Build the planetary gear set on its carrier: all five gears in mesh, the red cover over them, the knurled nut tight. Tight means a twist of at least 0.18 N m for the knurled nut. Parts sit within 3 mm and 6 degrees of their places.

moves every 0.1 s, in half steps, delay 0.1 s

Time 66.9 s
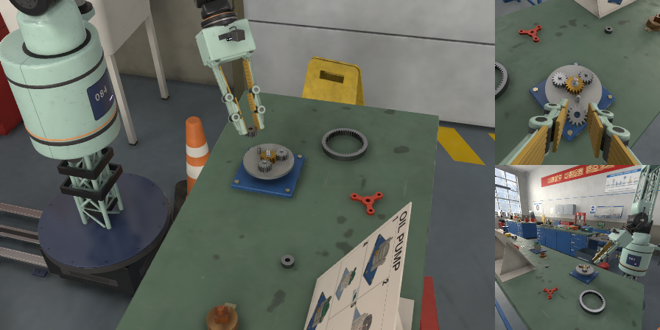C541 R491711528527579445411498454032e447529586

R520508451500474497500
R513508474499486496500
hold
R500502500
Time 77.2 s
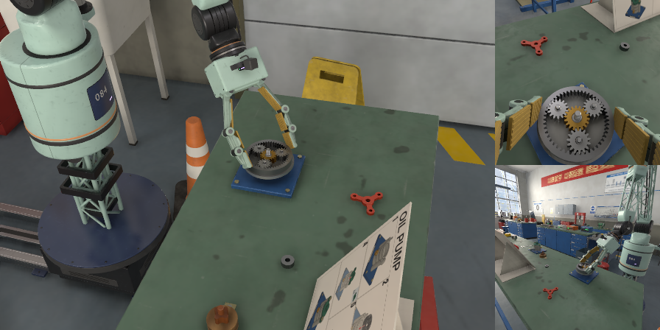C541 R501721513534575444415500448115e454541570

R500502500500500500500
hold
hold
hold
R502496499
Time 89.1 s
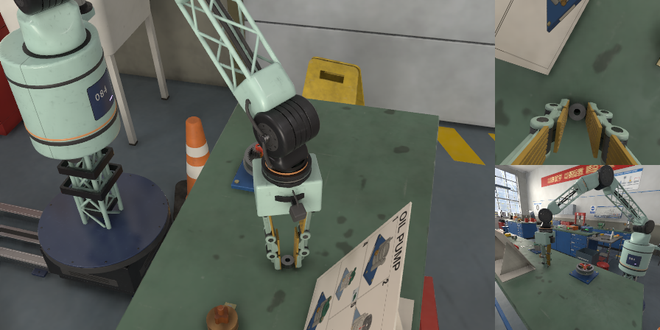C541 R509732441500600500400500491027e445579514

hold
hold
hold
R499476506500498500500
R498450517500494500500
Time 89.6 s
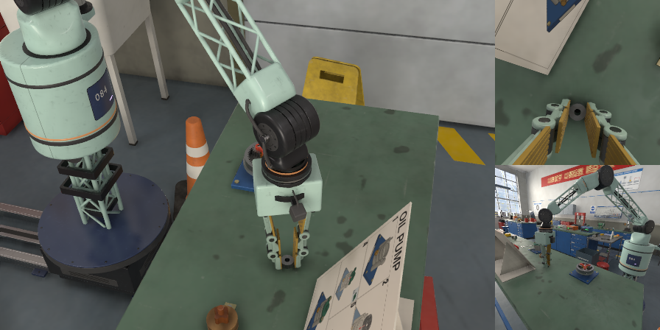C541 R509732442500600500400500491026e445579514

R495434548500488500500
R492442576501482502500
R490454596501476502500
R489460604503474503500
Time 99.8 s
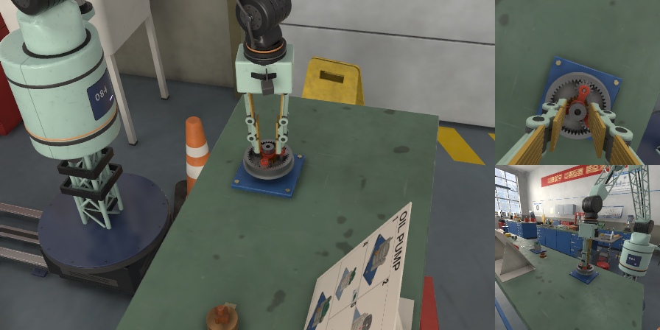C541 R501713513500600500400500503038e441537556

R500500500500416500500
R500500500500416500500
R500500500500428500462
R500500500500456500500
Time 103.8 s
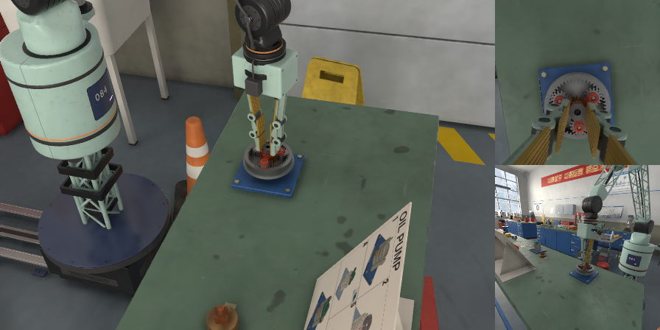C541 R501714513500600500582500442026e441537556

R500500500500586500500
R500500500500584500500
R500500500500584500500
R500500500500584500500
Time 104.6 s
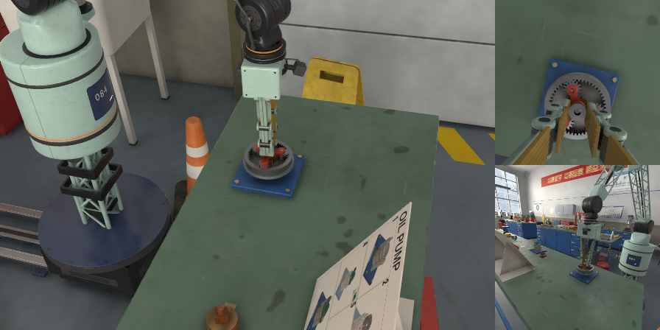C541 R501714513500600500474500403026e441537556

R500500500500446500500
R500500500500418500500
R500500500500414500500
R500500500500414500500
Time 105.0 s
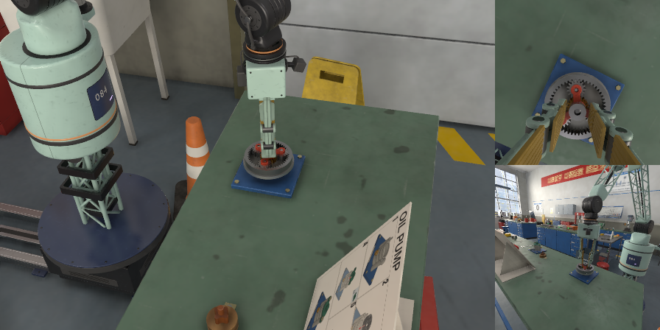C541 R501714513500600500509500400038e441537556

R500500500500416500500
R500500500500416500500
R500500500500416500500
R500500500500416500500
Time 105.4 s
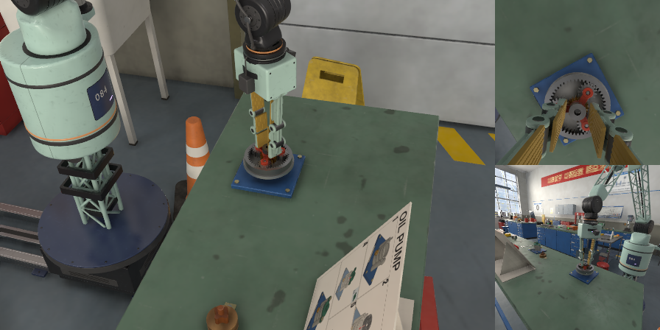C541 R501714513500600500565500424038e441537556

R499500498500416500500
R499500498500416500500
R500500500500416500500
R501500502500416500500
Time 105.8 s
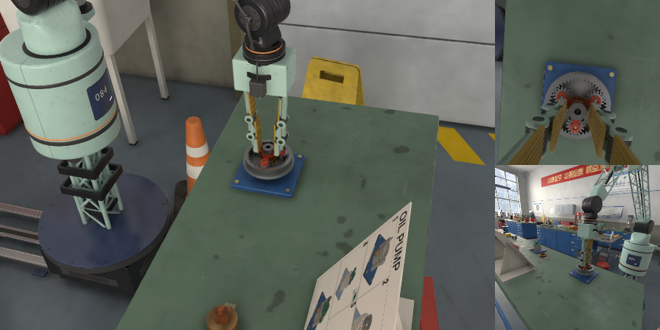C541 R501714513500600500597500476038e441537556

R500500500500416500500
R500500500500416500500
R500500500500416500500
R500500500498416501500
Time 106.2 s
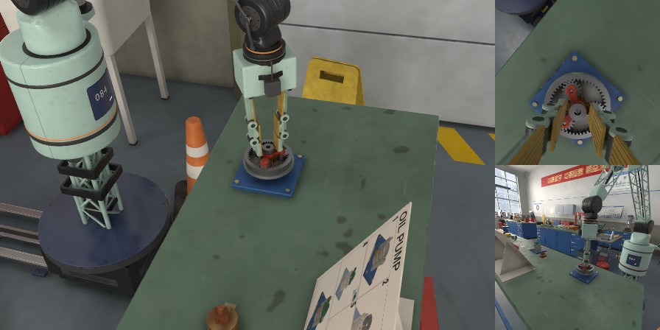C541 R501714513500600500593500536038e441537556

R500500500498416501500
R500500500500416500500
R500500500500416500500
R500500500500416500500
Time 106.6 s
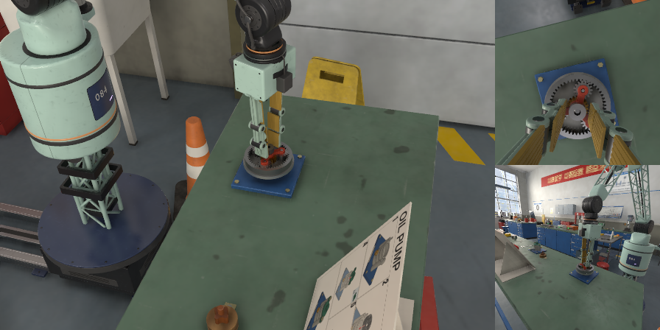C541 R501714513500600500556500583038e441537556

R500500500500416500500
R500500500500416500500
R500500500500416500500
R500500500500416500500
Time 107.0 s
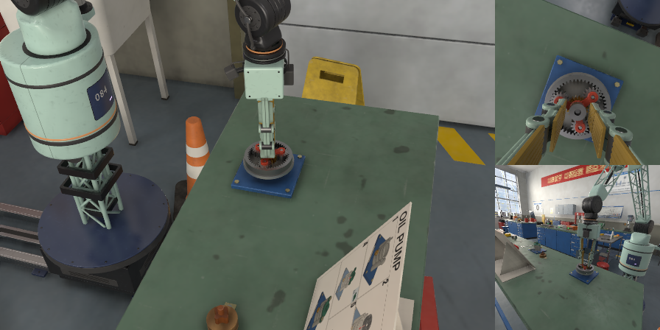C541 R501714513500600500498500600038e441537556

R500500500500416500500
R500500500500416500500
R500500500500416500500
R500500500500416500500
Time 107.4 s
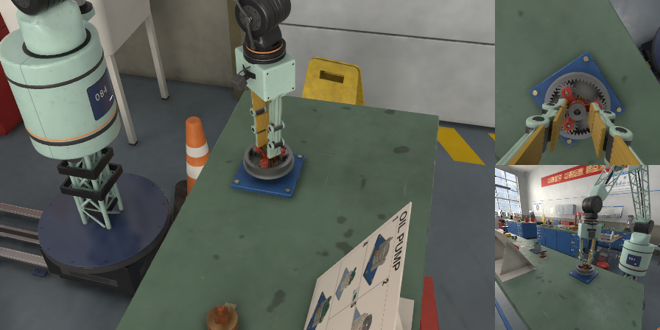C541 R501714513500600500441500581038e441537556

R500500500500418500500
R500500500500416500500
R500500500500416500500
R500500500500416500500
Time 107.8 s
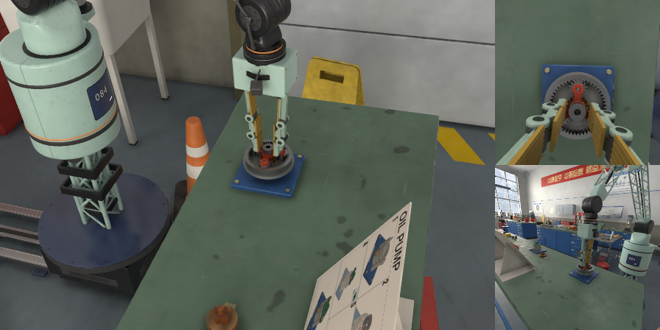C541 R501714513500600500405500532038e441537556

R500500500500416500500
R500500500500416500500
R500500500500416500500
R500500500500416500500
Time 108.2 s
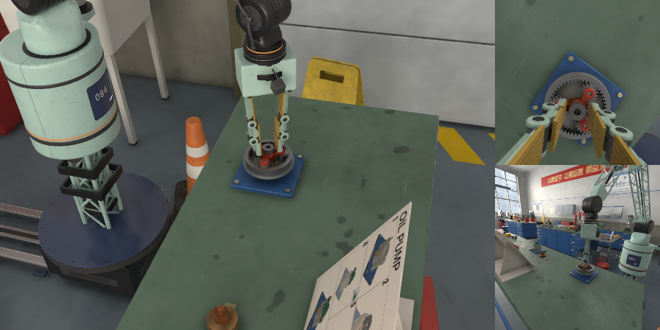C541 R501714513500600500404500473038e441537556

R500500500500428500462
R500500500500456500500
R500500500500480500500
hold
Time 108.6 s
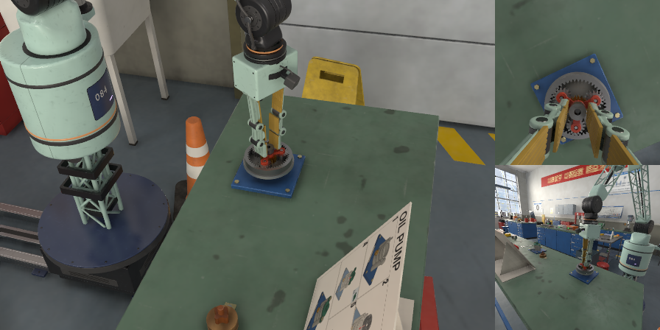C541 R501714513500600500424500435027e441537556

hold
hold
hold
R500500500500534500500
R500500500500568500500
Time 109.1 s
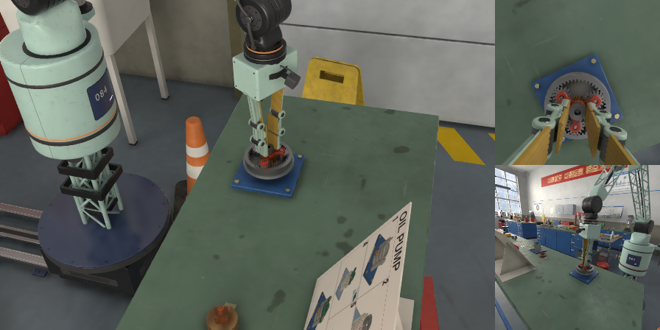C541 R501714513500600500424500435026e441537556

R500500500500584500500
R500500500500586500500
R500500500500586500500
R500500500500586500500
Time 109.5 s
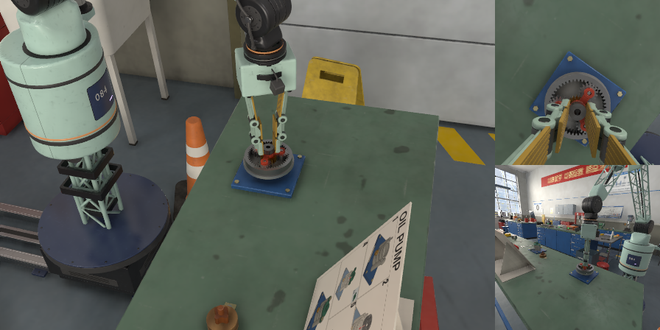C541 R501714513500600500400500490026e441537556

R500500500500584500500
R500500500500584500500
R500500500500586500500
R500500500500586500500
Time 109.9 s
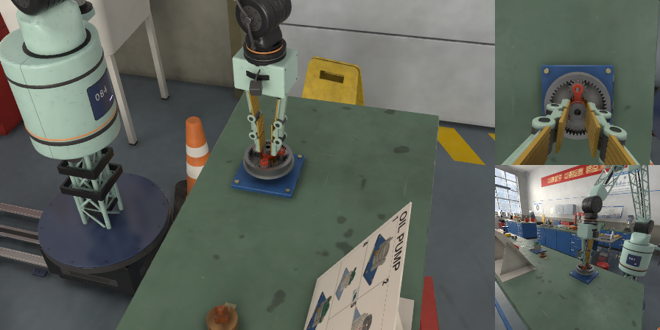C541 R501714513500600500413500549026e441537556

R500500500500584500500
R500500500500584500500
R500500500500586500500
R500500500500586500500
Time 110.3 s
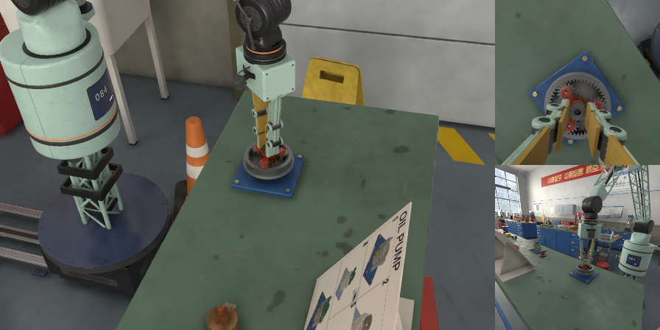C541 R501714513500600500457500591026e441537556

R500500500500584500500
R500500500500584500500
R500500500500586500500
R500500500500586500500
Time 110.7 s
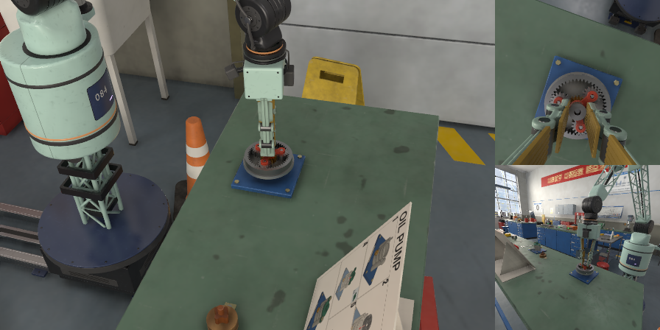C541 R501714513500600500518500598026e441537556

R500500500500584500500
R500500500500584500500
R500500500500584500500
R500500500500586500500
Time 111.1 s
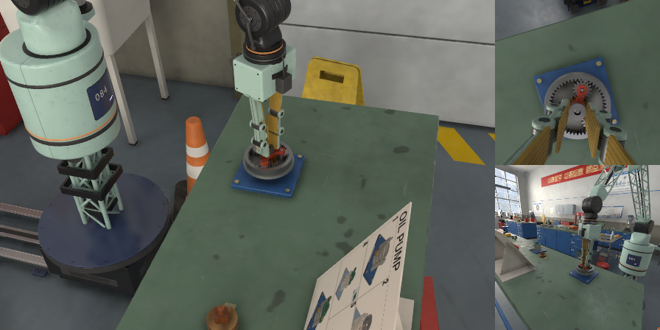C541 R501714513500600500571500570026e441537556

R500500500500586500500
R500500500500584500500
R500500500500586500500
R500500500500586500500
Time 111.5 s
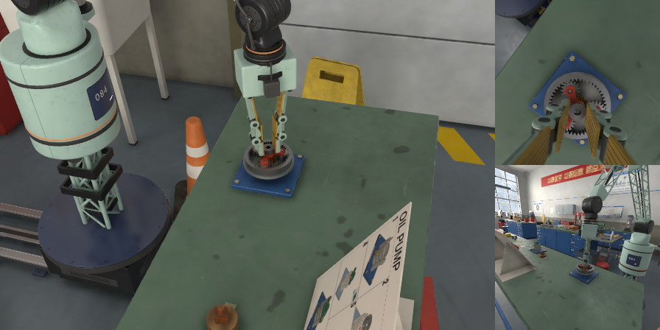C541 R501714513500600500599500516026e441537556

R500500500500586500500
R500500500500584500500
R500500500500584500500
R500500500500584500500
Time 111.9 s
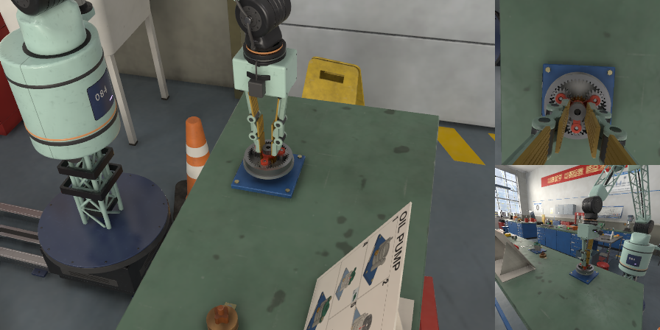C541 R501714513500600500590500456026e441537556

R500500500500586500500
R500500500500584500500
R500500500500584500500
R500500500500584500500
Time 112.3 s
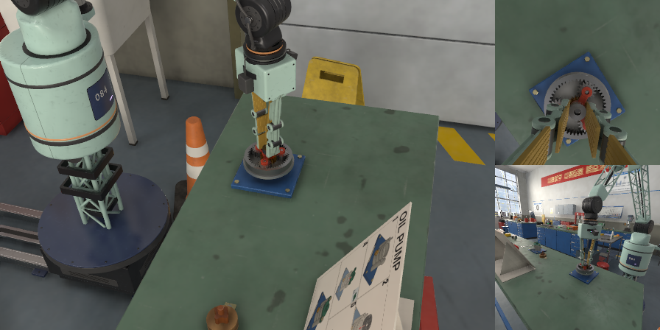C541 R501714513500600500547500412026e441537556

R500500500500586500500
R500500500500586500500
R500500500500584500500
R500500500500564500515
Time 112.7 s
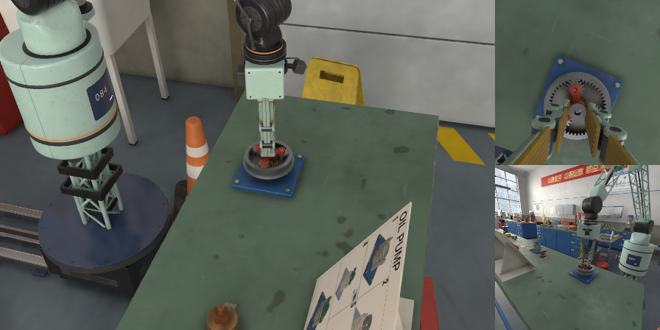C541 R501714513500600500487500401026e442538556

R500500500500504500511
R500500500500446500500
R500500500500418500500
R500500500500412500500
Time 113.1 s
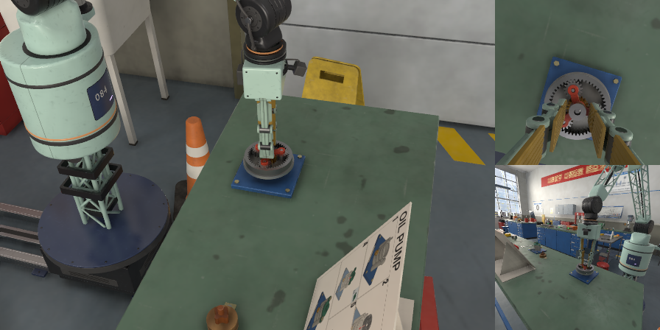C541 R501714513500600500494500400038e442538556

R500500500500414500500
R500500500500416500500
R500500500500416500500
R500500500500416500500
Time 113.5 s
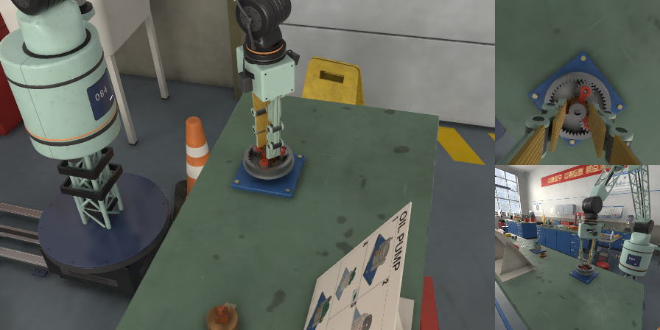C541 R501714513500600500553500415038e442537556

R500498500500416500500
R500498500500416500500
R500500500500416500500
R500502500500416500500
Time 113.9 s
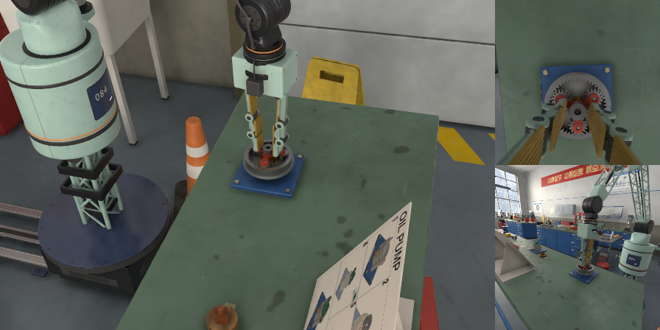C541 R501714513500600500592500461038e441537556

R500500500500418500500
R500500500500416500500
R500500500500416500500
R500500500500416500500
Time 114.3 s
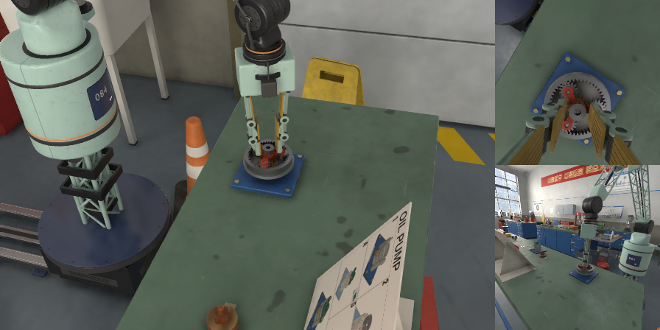C541 R501714513500600500598500521038e441537556

R500500500500416500500
R500500500500416500500
R500500500500416500500
R499500498498416501500
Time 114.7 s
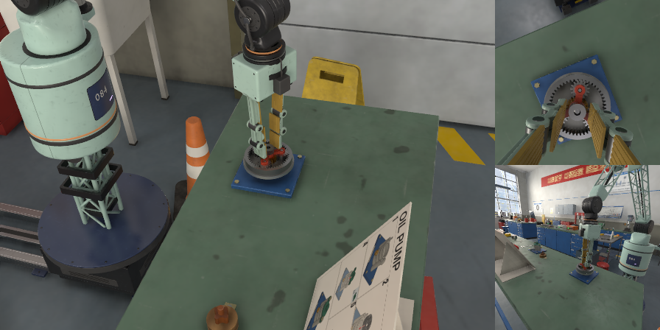C541 R501714513500600500568500573038e441537556

R499500498498416501500
R500500500500416500500
R500500500500416500500
R500500500500416500500
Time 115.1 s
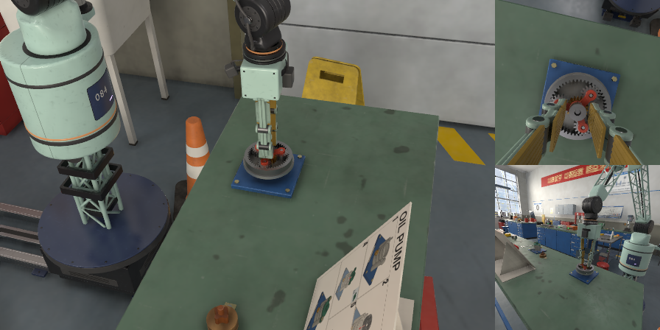C541 R501714513500600500514500599038e441537556

R501500502500416500500
R500500500500416500500
R500500500500418500500
R502500499500416500500
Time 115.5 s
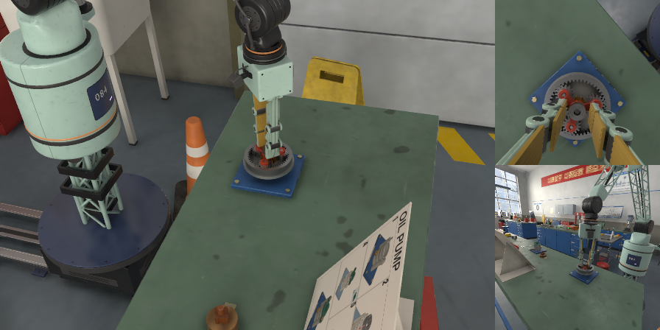C541 R501714513500600500455500589038e441537556

R502500499500416500500
R500500500500416500500
R498500501500416500500
R500500500500416500500
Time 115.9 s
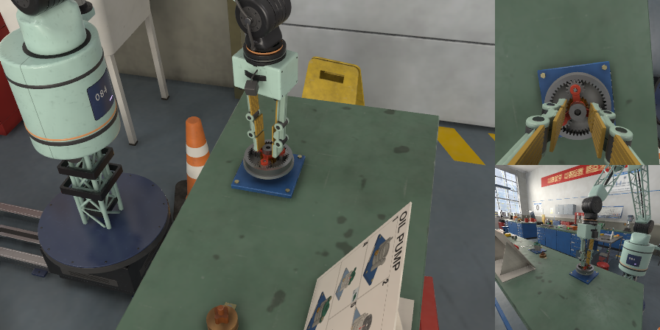C541 R501714513500600500412500547038e441538556

R500500500500416500500
R500500500500416500500
R500500500500416500500
R500500500500416500500
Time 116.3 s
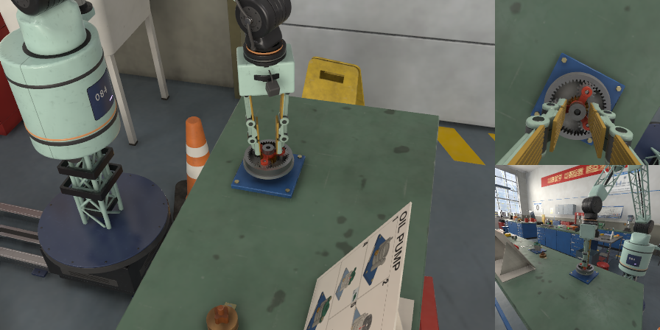C541 R501714513500600500401500488038e441538556

R500500500500416500500
R500500500500428500462
R500500500500454500500
R500500500500480500500
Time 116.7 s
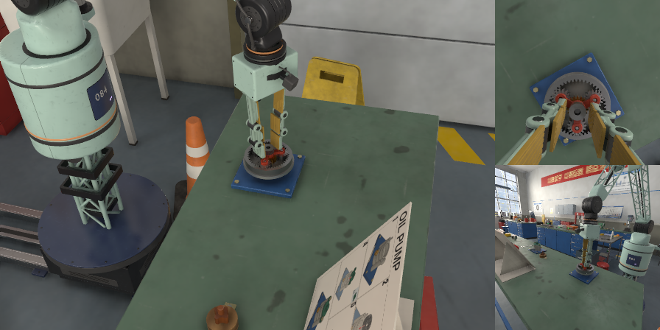C541 R501714513500600500422500438037e442538556

hold
hold
hold
hold
R500498500500534500500
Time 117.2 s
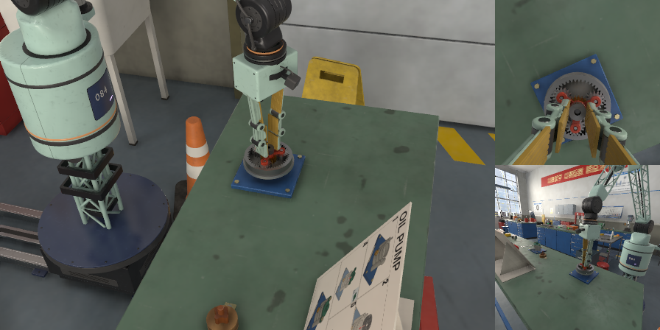C541 R501714513500600500425500434027e442538556

R500500500500568500500
R500500500500586500500
R500500500500584500500
R500500500500584500500
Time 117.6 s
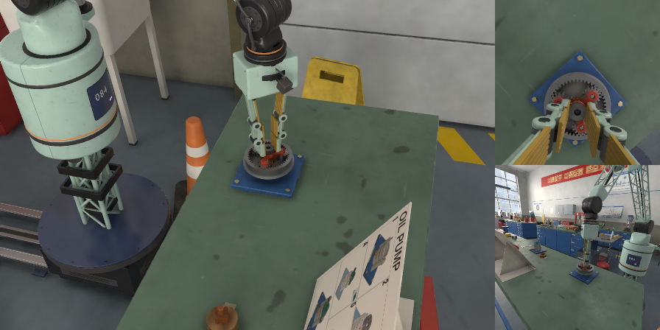C541 R501714513500600500405500468027e442538556

R500500500500586500500
R500500500500586500500
R500500500500584500500
R500500500500584500500
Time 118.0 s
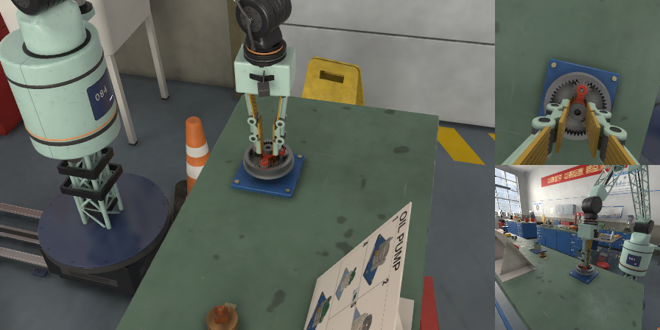C541 R501714513500600500404500529027e442538556

R500500500500584500500
R500500500500586500500
R500500500500586500500
R500500500500586500500
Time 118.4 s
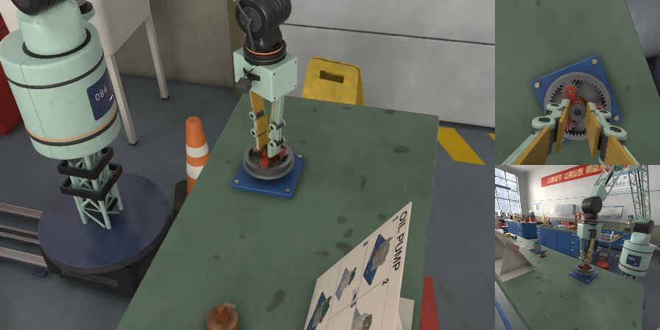C541 R501714513500600500438500578027e442538556

R500500500500584500500
R500500500500584500500
R500500500500584500500
R500500500500586500500
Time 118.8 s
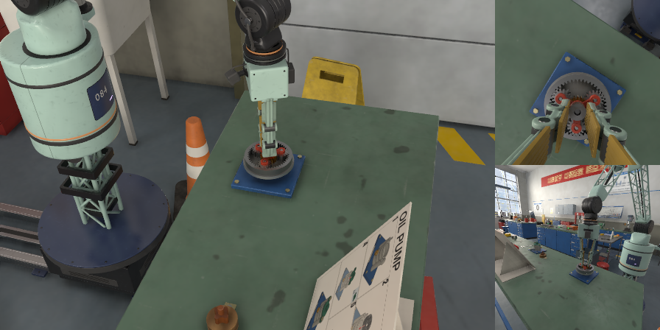C541 R501714513500600500495500600027e441538556

R500500500500586500500
R500500500500584500500
R500500500500584500500
R500500500500586500500
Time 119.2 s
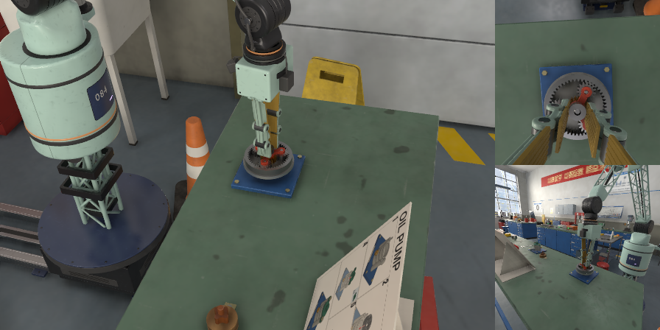C541 R501714513500600500554500584027e441538556

R500500500500586500500
R500500500500584500500
R500500500500584500500
R500500500500584500500
